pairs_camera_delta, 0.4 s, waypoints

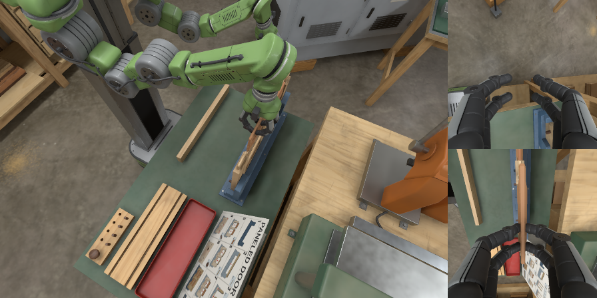R 98 -68 681, 1 43 90, 89 41 -21, 1, tips 19 -8 145, 18 10 144, -18 9 144, -18 -8 144. L 217 -470 1086, 34 31 89, 82 36 -44, 34, tips 18 25 147, 18 -25 146, -18 -25 146, -18 25 146. Base. Camera 972, 1 -42 -91

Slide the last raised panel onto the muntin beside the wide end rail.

R: position x=+0 y=+6 z=+18 rotation rx=+0.1 ry=+0.3 rz=-0.2 grip=-1 thumb thumb_x=+0 thumb_y=+22 thumb_z=-13 index index_x=+0 index_y=-29 index_z=-17 middle middle_x=+0 middle_y=-27 middle_z=-15 ring ring_x=+0 ring_y=+29 ring_z=-19 | L: position x=+0 y=+0 z=-1 grip=-1 thumb thumb_x=+1 thumb_y=+0 thumb_z=+0 index index_x=+0 index_y=+0 index_z=+0 middle middle_x=+0 middle_y=-1 middle_z=+0 ring ring_x=+0 ring_y=-1 ring_z=-1 | base forward=+0 left=+0 turn_left=+0.0
